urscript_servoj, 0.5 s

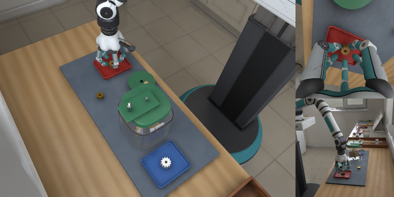R joints 33 66 79 0 34 0, 564 -330 54, 0 0 -100, 83 -55 0, 43, tips 0 -29 146, 29 -9 146, 18 24 146, -17 24 146, -27 -9 146. Torso joints 826. Base. Camera 874 262 766, -37 -42 -83, -80 60 6
servoj([0.5807, 1.1605, 1.3799, -0.0019, 0.5968, 0.0048])
rq_move(185)
set_thumb([0.000, -0.029, 0.146])
set_index([0.029, -0.009, 0.146])
set_middle([0.018, 0.024, 0.146])
set_ring([-0.017, 0.024, 0.146])
set_little([-0.027, -0.009, 0.146])
set_torso([0.826])
set_base([0.000, 0.000, 0.0000])

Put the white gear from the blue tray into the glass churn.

servoj([0.4658, 0.9548, 1.5713, -0.0026, 0.6100, 0.0832])
rq_move(186)
set_thumb([0.000, -0.030, 0.146])
set_index([0.028, -0.009, 0.147])
set_middle([0.017, 0.024, 0.147])
set_ring([-0.017, 0.023, 0.147])
set_little([-0.028, -0.009, 0.146])
set_base([0.000, 0.000, -0.0001])
